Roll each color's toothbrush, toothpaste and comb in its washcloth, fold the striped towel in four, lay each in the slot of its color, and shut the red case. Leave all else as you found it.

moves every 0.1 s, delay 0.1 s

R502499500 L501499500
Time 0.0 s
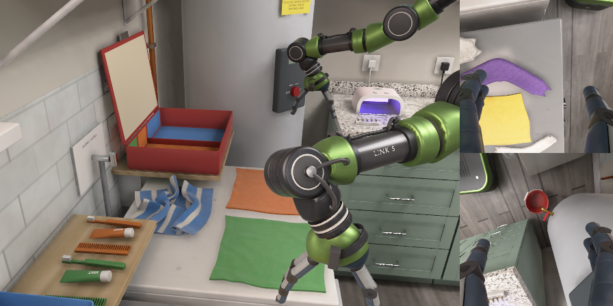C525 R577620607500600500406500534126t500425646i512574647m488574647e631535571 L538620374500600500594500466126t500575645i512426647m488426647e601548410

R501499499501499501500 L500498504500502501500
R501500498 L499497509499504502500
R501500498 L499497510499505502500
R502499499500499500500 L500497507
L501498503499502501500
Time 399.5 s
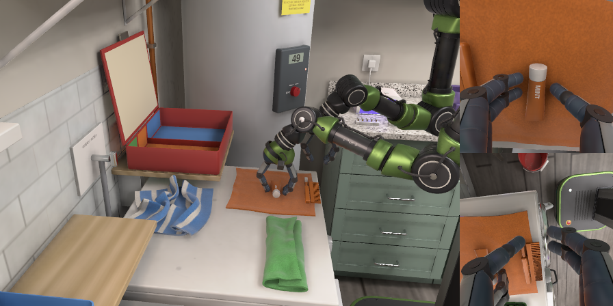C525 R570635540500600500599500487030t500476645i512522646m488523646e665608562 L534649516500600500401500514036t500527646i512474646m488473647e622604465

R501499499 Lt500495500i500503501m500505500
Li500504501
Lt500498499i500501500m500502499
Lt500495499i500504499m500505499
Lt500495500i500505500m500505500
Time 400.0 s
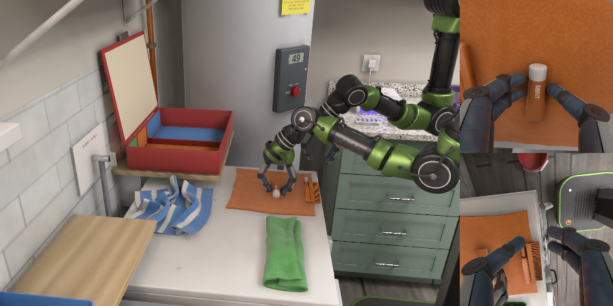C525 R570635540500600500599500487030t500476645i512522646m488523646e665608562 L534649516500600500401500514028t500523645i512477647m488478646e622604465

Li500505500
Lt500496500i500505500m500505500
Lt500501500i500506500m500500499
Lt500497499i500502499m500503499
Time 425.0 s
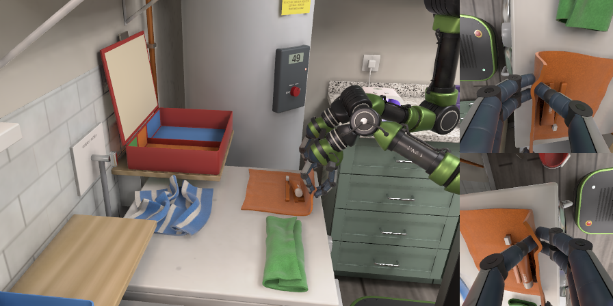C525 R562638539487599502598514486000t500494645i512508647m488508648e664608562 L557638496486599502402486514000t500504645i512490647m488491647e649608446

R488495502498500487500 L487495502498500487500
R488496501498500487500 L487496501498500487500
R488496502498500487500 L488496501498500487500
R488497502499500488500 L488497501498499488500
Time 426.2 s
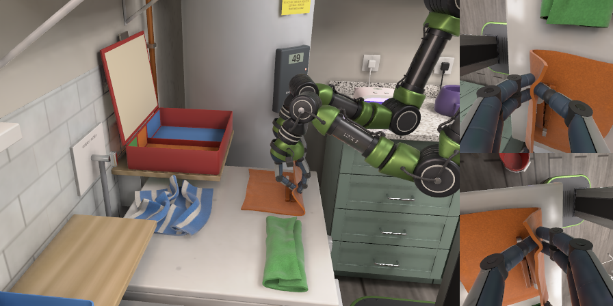C525 R550638540530595496594469487000t500495645i512508647m488508648e630604554 L544638498530595496406530513000t500504644i512490647m488491647e618603462

R491504501499500490500 L490504501499500490500
R492504501499500490500 L492504501499500490500
R492505502499500491500 L492505501499500491500
R493506502498500491500 L493505501498500491500
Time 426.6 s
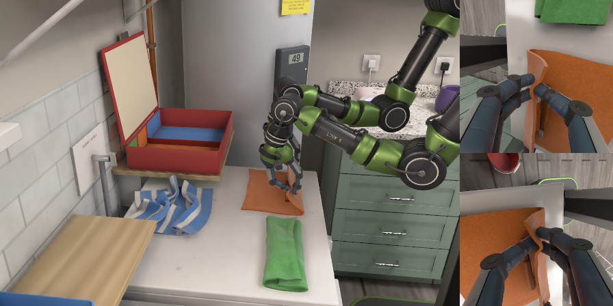C525 R547639541542591495590458488000t500495645i512508647m488508648e621600554 L541639498542591495410542513000t500504644i512489647m488490647e609600465

R493506501498500491500 L493506501498500491500
R494507501499500491500 L494507501499500491500
R496505501499500493500 L496506500499500493500
hold
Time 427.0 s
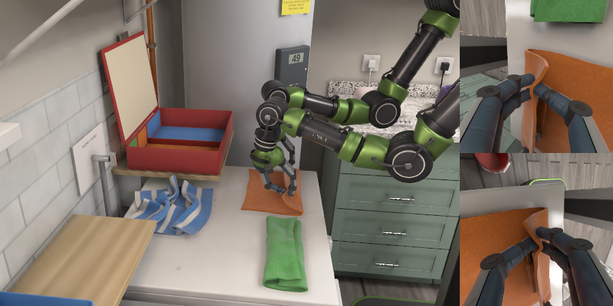C525 R544642541552585493584447488000t500495645i512508647m488508648e614597554 L538642499552585493416552512000t500504644i512489647m488490647e603597467

hold
R501499500
hold
hold
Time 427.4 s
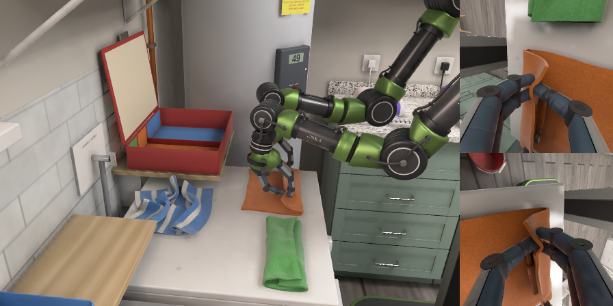C525 R544642541554584493583446489000t500495645i512508647m488508648e614597554 L538642499554584492417554512000t500504644i512489647m488490647e602597467

hold
hold
hold
hold
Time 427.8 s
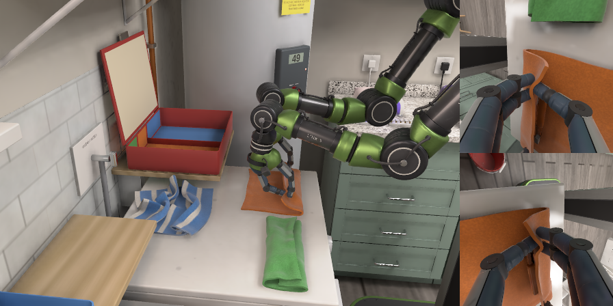C525 R544642541554584493583446489000t500495645i512508647m488508648e614597554 L538642499553584492417554512000t500504644i512489647m488490647e602597467

hold
hold
hold
hold
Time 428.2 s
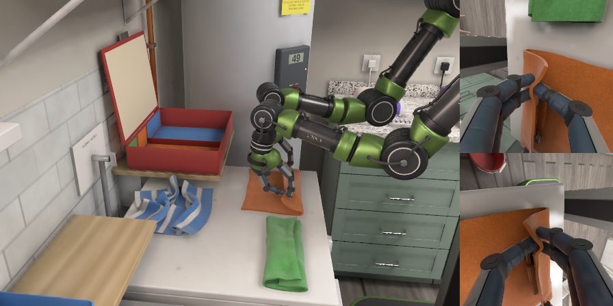C525 R544642541554584493583446489000t500495645i512508647m488508648e614597554 L538642499553584492417554512000t500504644i512489647m488490647e602597467

hold
hold
hold
hold
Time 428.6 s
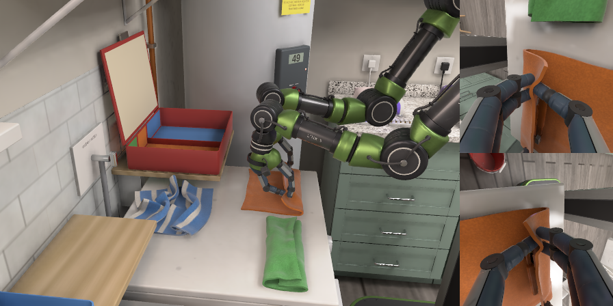C525 R544642541554584493583446489000t500495645i512508647m488508648e614597554 L538642499553584492417554512000t500504644i512489647m488490647e602597467

hold
hold
hold
hold
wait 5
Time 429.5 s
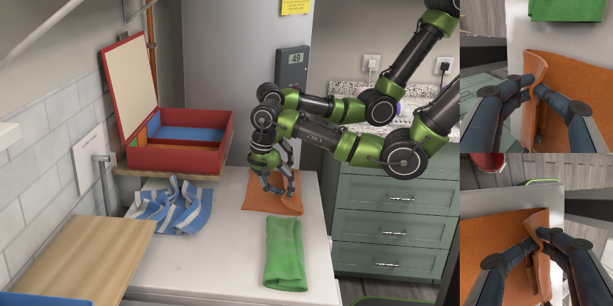C525 R544642541554584493583446489000t500495645i512508647m488508648e614597554 L538642499553584492417554512000t500504644i512489647m488490647e602597467

hold
hold
hold
hold
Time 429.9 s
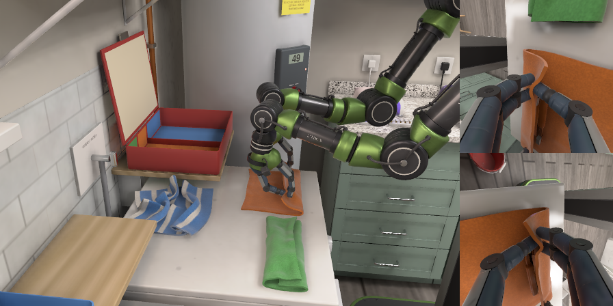C525 R544642541554584493583446489000t500495645i512508647m488508648e614597554 L538642499553584492417554512000t500504644i512489647m488490647e602597467

hold
hold
hold
hold
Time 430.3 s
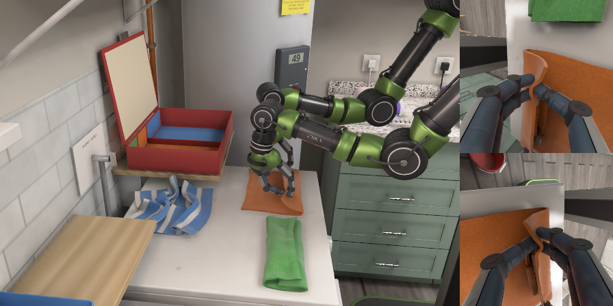C525 R544642541554584493583446489000t500495645i512508647m488508648e614597554 L538642499553584492417554512000t500504644i512489647m488490647e602597467

hold
hold
hold
hold
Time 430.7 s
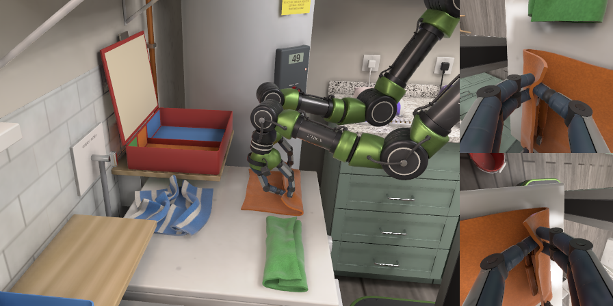C525 R544642541554584493583446489000t500495645i512508647m488508648e614597554 L538642499553584492417554512000t500504644i512489647m488490647e602597467

hold
hold
hold
hold
hold
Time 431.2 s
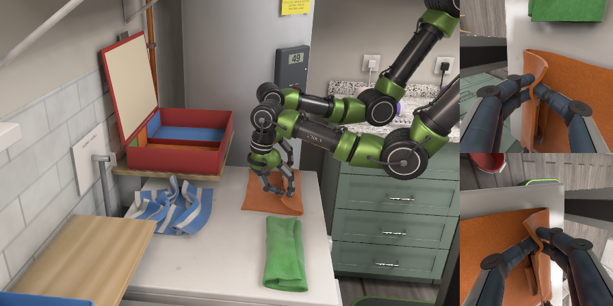C525 R544642541554584493583446489000t500495645i512508647m488508648e614597554 L538642499553584492417554512000t500504644i512489647m488490647e602597467

hold
hold
hold
hold
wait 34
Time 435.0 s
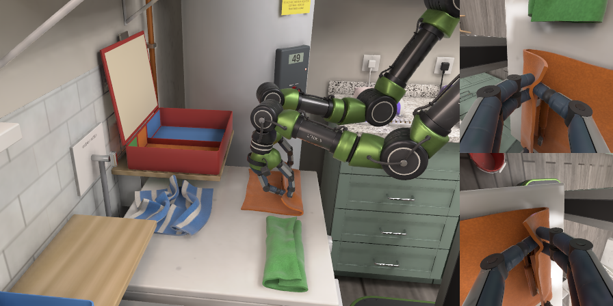C525 R544642541554584493583446489000t500495645i512508647m488508648e614597554 L538642499553584492417554512000t500504644i512489647m488490647e602597467

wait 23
R499502500500500495500 L499501500500500495500
R498504500499500491500 L497503500499500491500
R496505501499500488500 L495505500499500488500
R496505501499501489500 L495505500499499489500
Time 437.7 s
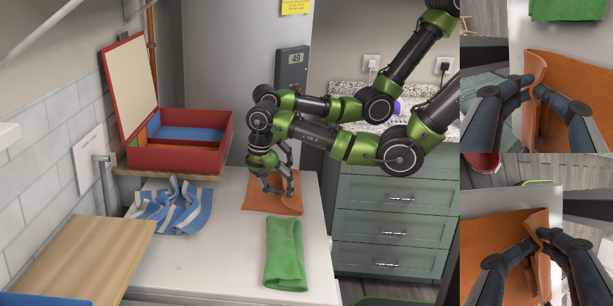C525 R543644541561579492578439489000t500495645i512508647m488508648e609594554 L537643499560579492422561511000t500503644i512489647m488490647e597594469

R497503501499501491500 L497504500499499491500
R499502500499500494500t500515492 L499502500499500494500
R499501500t500510494i500489495m500488494 L500501500499500496500t500492496i500511496m500510496
R500500500500500498500t500501498i500496498m500496497 L500500500t500502500i500504498m500503499
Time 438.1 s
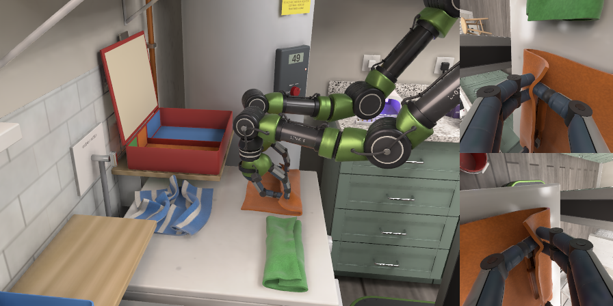C525 R542645541568573491572432490000t500495645i512508647m488508648e604590554 L536645499568573491428568510000t500503644i512489647m488490647e592590470

R499500501t500493500i500504499m500504498 L499500500500500499500t500509501i500499499m500498500
R499500501500500499500t500494501i500503500m500502499 Lt500509502
R499500500500500499500t500489501i500508500m500508500 L499500499500500499500t500512502i500495500m500494500
Rt500493501i500505500m500505500 Lt500506501i500496500m500496500
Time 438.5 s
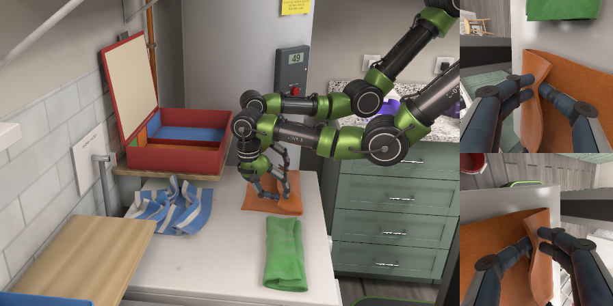C525 R541645542569572491571431490007t500488645i512511647m488511646e602589554 L536645499569572491428569510008t500513646i512488646m488488647e591589471

R499499500t500494500i500506500m500507500 L498499500500500500500t500506500i500495500m500495500
R497498501500500501500t500497500i500504500 L497498501t500502499
R495497501t500497500i500504500m500504500 L495497501500500502500t500503500i500496500m500496500
R494496501500500502500t500497500i500503500m500503500 L495496501t500503500i500496500m500496500
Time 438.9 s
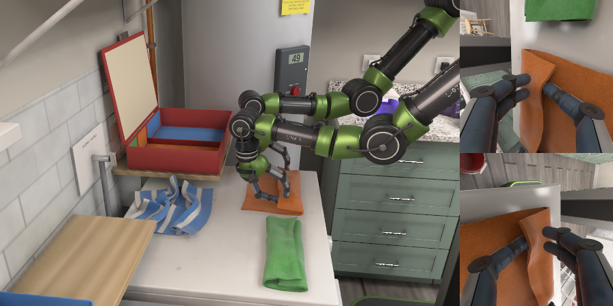C525 R540645542569572491571431490019t500481645i512517647m488518646e601588554 L534644499569572491428569510018t500519645i512483646m488483647e590588471

R494495501500500504500 L494495501500500504500
R494494501501500506500i500502500 L494494501501500505500
R495493501501500508500t500499500 L494492501501500508500
R494491500501500510500m500501500 L495491500502500510500i500499500
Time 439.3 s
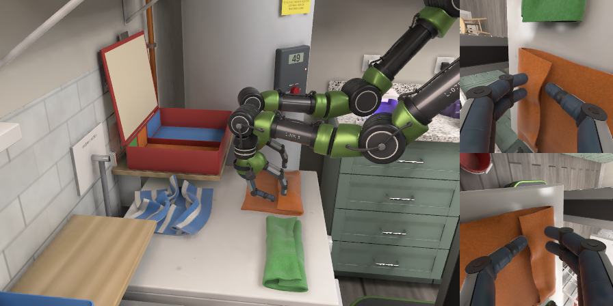C525 R537643542564576491575435489023t500479645i512520647m488519646e602589554 L532643499564576492425565510024t500521646i512480646m488480647e590589471

R494490500502500512500 L494490501502500513500
R493490501502500514500 L494491501502500514500
R493492501502500515500 L492492501502500515500
R492494501502500515500 L492494501502500515500
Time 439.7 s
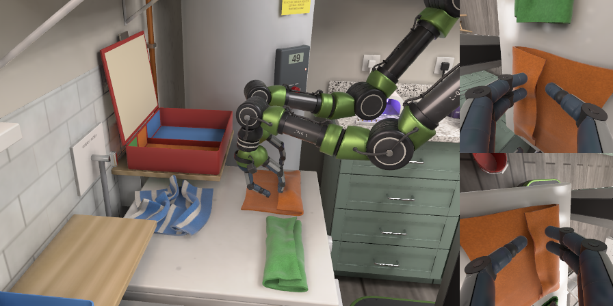C525 R534640542551586493585448488024t500479645i512520647m488520646e607592554 L529640500551586494415551512024t500521646i512480647m488480647e595592469

R490496501502500515500 L490496501502500515500
R489498502502500515500 L489498501502500515500
R487498502502500516500 L487498502502500516500
R486499502503500517500 L485499502502500517500
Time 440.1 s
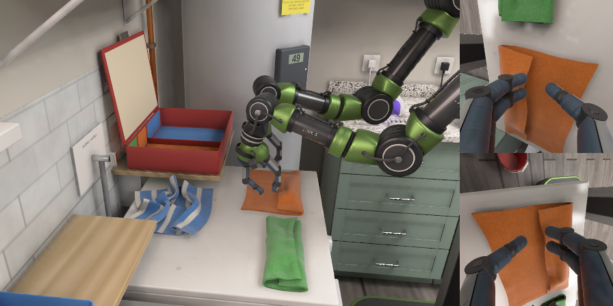C525 R530640543535594495593465487024t500479645i512520647m488520646e612596554 L524639500534594496407535513024t500521646i512479647m488480647e600596468

R483499502503500518500 L484498502502500517500
R484499502503500517500 L484499502502500517500
R488499502501500512500 L488499501502500512500
hold
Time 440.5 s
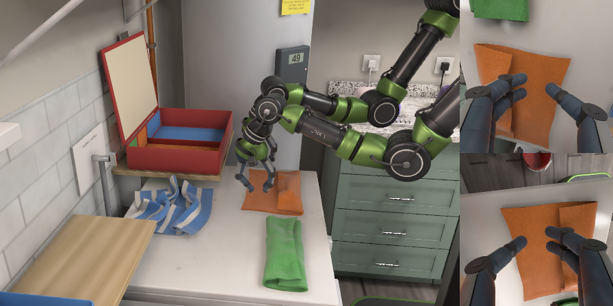C525 R524639544516599498598484486024t500479646i512520647m488520646e616598554 L518639501516599498402516513024t500521646i512479647m488480647e605598467

R499499500500500502500 L499499500
L501499500500500501500
hold
hold
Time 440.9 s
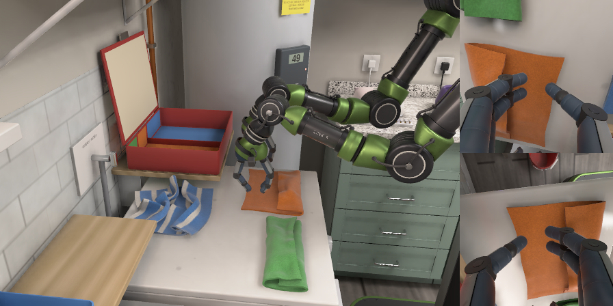C525 R523639544514599498598486486024t500479645i512520647m488520646e617598554 L517639501514599499402514513024t500521646i512479647m488480647e605598466

R503503494501500504500 L505503506500500504500
R505507487501499508500 L508507511500500507500
R507509483501499510500 L511510515501500509500
R507508483501499510500 L511508514501500509500
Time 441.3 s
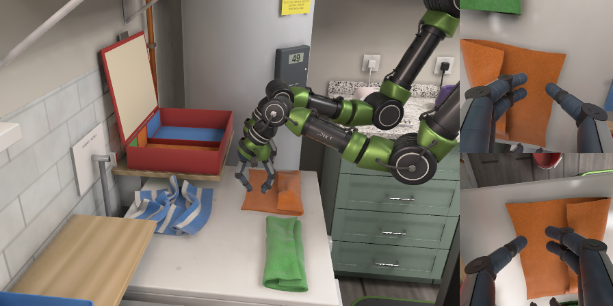C525 R524641541507600499599493487024t500479645i512520647m488520646e622600553 L519641504507600499401507513024t500521646i512479647m488480647e609600466

R507508485501500508500 L511508513501500508500
R506508487501500507500 L509508510501500508500
R506508490500500505500 L508508508501500506500
R506507493500500504500 L508508505
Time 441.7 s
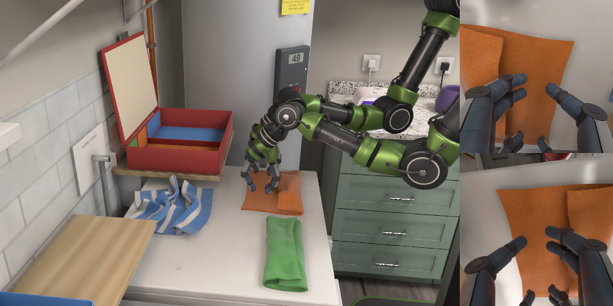C525 R526644536498600501599502487024t500479645i512520647m488520646e627603552 L522644508498600500401498513024t500521646i512479647m488480647e616602465

R507506496 L508506503500500502500
R507506498 L508506501
R508506499 L508505499
R508505499 L507505498
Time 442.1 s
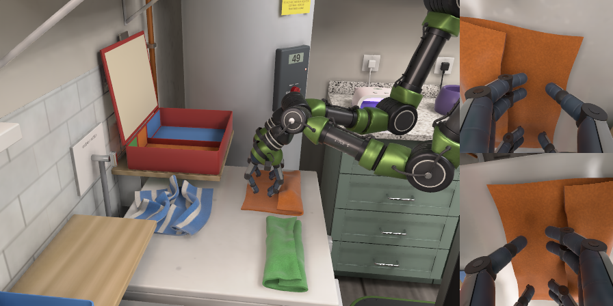C525 R528647535497600500599503487024t500479645i512520647m488520646e631604553 L524647509496600500401496514024t500521646i512479647m488480647e618603464

R508504498 L507504499
R507504499 L507504499
R505503499
R503501500
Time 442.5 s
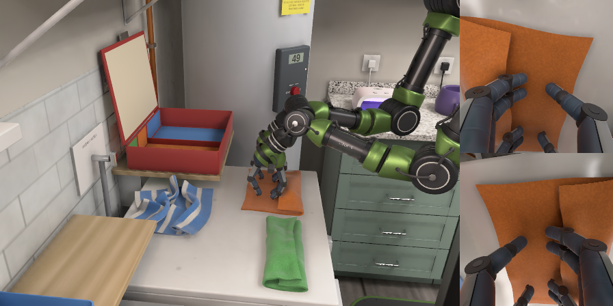C525 R530648535497600500599503487024t500479645i512520647m488520646e633604553 L526648508496600500401496513024t500521646i512479647m488480647e620604463

hold
L501500500
hold
R500499501 L500499499
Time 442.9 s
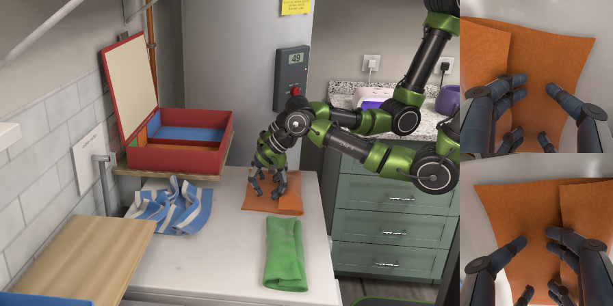C525 R530648534497600500599503487024t500479645i512520647m488520646e633604553 L526648508496600500401496513024t500521646i512479647m488480647e620604463

R494496507 L493496495500500499500
R488493513 L486494490
R484493516500500499500 L481494488
R485495515 L482496489500500499500
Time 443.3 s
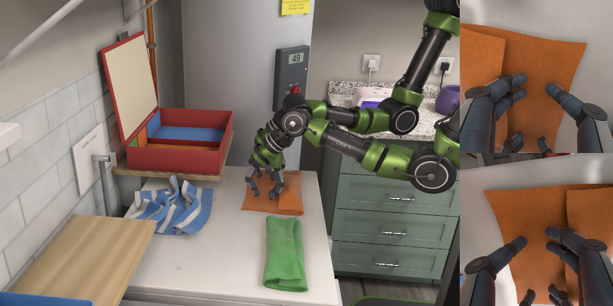C525 R527647538497600500599503487024t500479645i512520647m488520646e630603553 L523647506497600500401497513024t500521646i512479647m488480647e617603464

R487498513500500498500 L484498491500500499500
R490501511 L487501493500500498500
R492505508500500499500 L489504495
R495508505500500499500 L492507496500500499500
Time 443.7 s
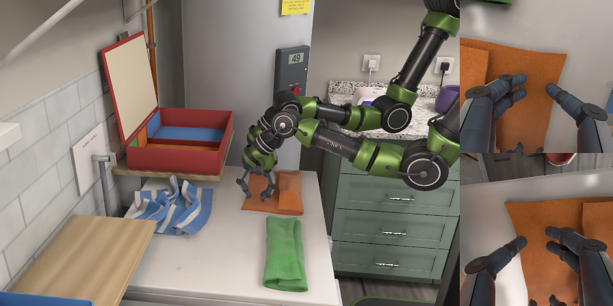C525 R522647542499600500599501487024t500479645i512520647m488520646e625602554 L517648503500600500401500513024t500521646i512479647m488480647e613602464

R497506503 L496506498
hold
hold
hold
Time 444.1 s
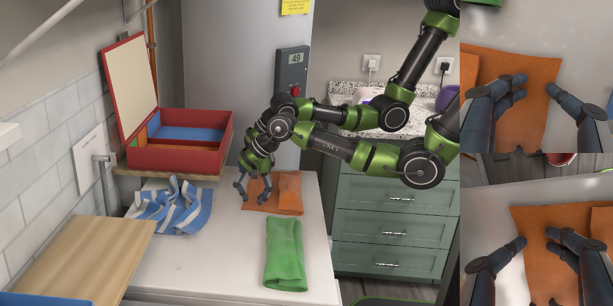C525 R521649543500600500599500487024t500479645i512520647m488520646e624601554 L516649503500600500401500514024t500521646i512479647m488480647e612601464

L501500500
R501501500
R501502500 L500502500
R501503500 L501502500
R501503500 L501503500
R501503500 Lt500501500
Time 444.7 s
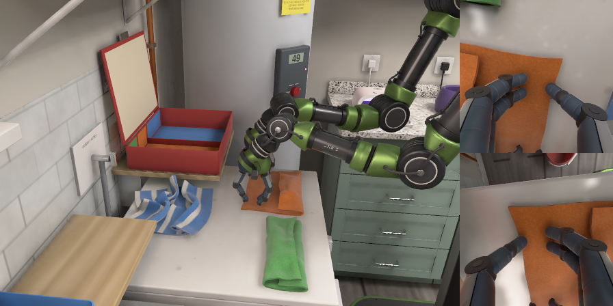C525 R521650543500600500599500487024t500479645i512520647m488520646e624601554 L516650503500600500401500514024t500521646i512479646m488480647e612601464

R501503500 Lt500499500
R502503500t500503499i500497500m500498500 Li500502500m500501500
Rt500507498i500495499m500495499 L502502499t500497499m500502500
R503503500t500512496i500491498m500492498 L503502499t500493498i500505499m500505499
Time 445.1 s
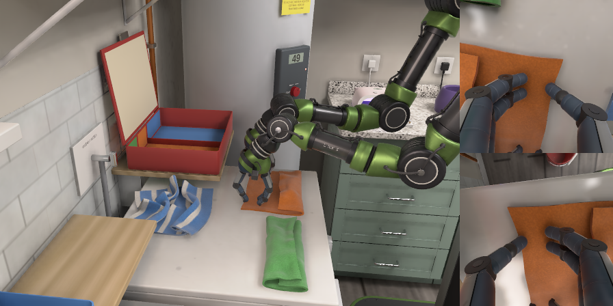C525 R522650543500600500599501487022t500480645i512519646m488519646e624601554 L516650503500600500401500514023t500520645i512480646m488480647e612601465

R503502500t500513495i500490497m500490497 L504502499t500489496i500508497m500509497
R504502500t500511496i500491497m500491497 Lt500486494i500511496m500512496
Ri500493498m500493498 L503501500t500489496i500509497m500510497
R504501499 L503500500i500507498m500507498
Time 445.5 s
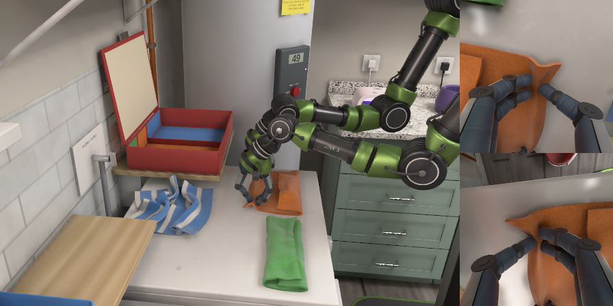C525 R522651543500600500599500487000t500493641i512510644m488511644e625602554 L517650503500600500401500514002t500508641i512489643m488490644e613602464

Rt500504499i500495499m500495499 L504501500t500495499i500505499m500505499
R504502499t500506499i500494499m500495499 L504501499t500494498i500505499m500505499
R504502500t500506498i500494498m500495498 Li500506499m500505499
R504502500t500507497i500493498m500494498 L503502499t500493497m500506498
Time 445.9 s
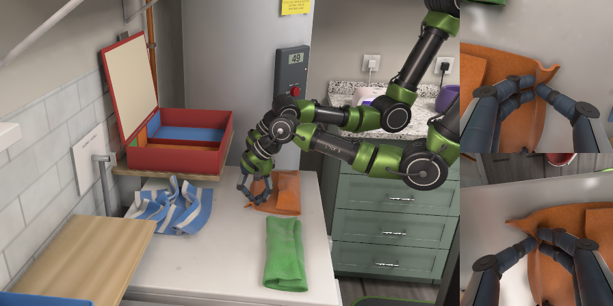C525 R523650543499600500599501487000t500493642i512509644m488509644e626602554 L517651503500600500401500514000t500507641i512491644m488492644e613602464

R504502500t500508497m500493498 L503502499i500506498
R504503500 L504502499t500492497i500506498m500506498
R505503500 L504502499
R505503499 L505502499
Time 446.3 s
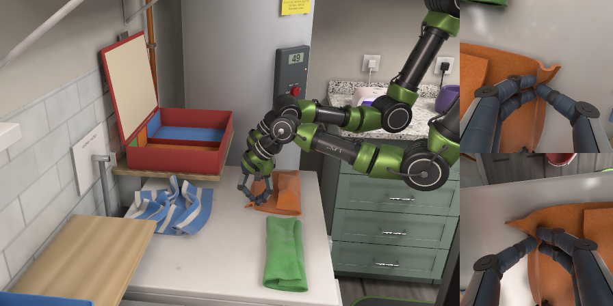C525 R523650543499600500599501487000t500493642i512508644m488509644e627602554 L518651502500600500401500514000t500507642i512492644m488493644e614602464

R505503499i500493498 Li500506498
Lm500506498
R503503500i500493497
Rm500493497
